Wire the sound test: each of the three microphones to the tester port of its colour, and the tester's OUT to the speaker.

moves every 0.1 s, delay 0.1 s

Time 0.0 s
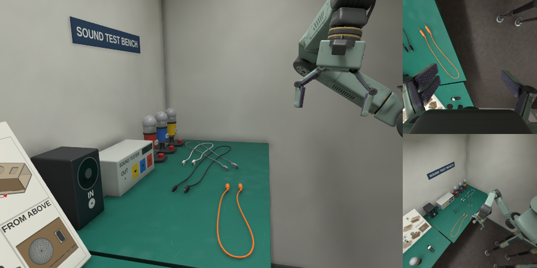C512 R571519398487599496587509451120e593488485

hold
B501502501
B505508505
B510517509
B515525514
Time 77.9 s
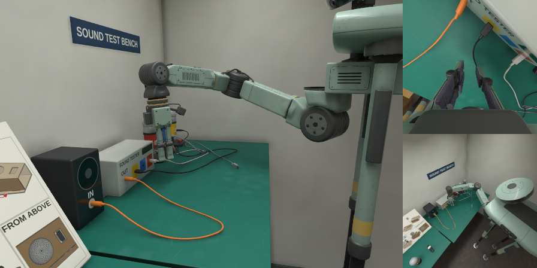C512 R474558455510599497450507587025e535509518

R531505519497470496500e518512520
R530506519497470496500e520503517
R531506520498470496500e522496515
R530507519498471496500e521499514
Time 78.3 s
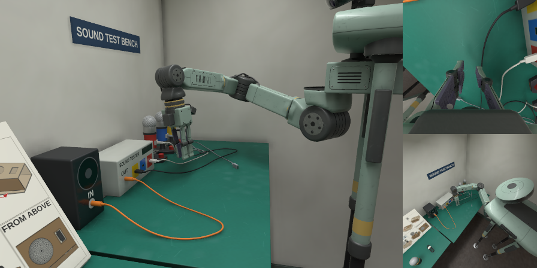C512 R487560463516599499418514555025e544511526

R529508519497470496500e523495513
R529509518497470496500e522498512
R529509518497470496500e522498511
R527511517497470496500e522496510
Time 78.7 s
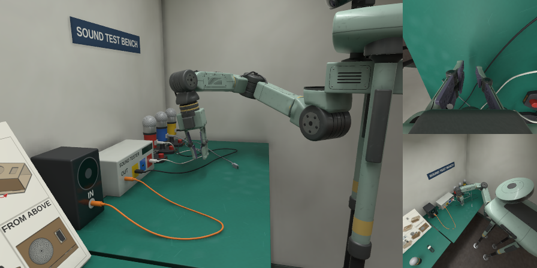C512 R501564471520598503403520513025e554510532

R527512517497470496500e521502510
R527513517498470496500e521501509
R524513515498473496500e521496507
R515508510498483498500e514497504
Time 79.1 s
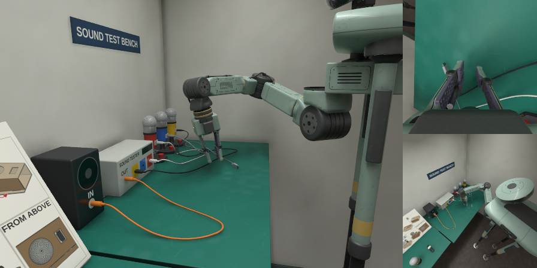C512 R512569479523597510408525468025e564509536

R504503503499494499500
R500500500
hold
hold
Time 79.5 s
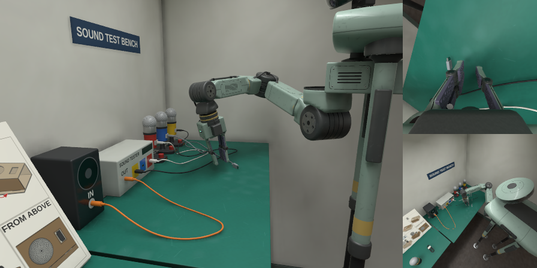C512 R515571480523597511413526459025e565509537

hold
R505505508500500500495
R511509516
R514510519500501500500
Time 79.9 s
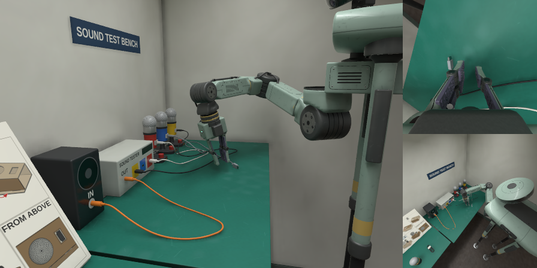C512 R517573484523597511412526459020e569511539

R513511518e522505507
R510512512e515503504
R507512505
R507507503502500497500
